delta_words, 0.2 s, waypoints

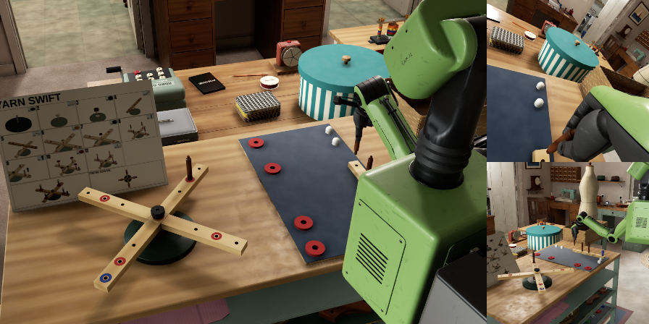R 332 818 1212, 0 100 -1, 27 0 96, 1, tips 15 35 124, 16 58 125, 6 44 65, -10 42 57. Base. Camera 947, 0 60 80, 100 -1 0

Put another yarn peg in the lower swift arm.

R left 30 up 10 away 40 tipnear 1 ccw 6 close 1t501514495i502487495m500500498r500501499 B500500500
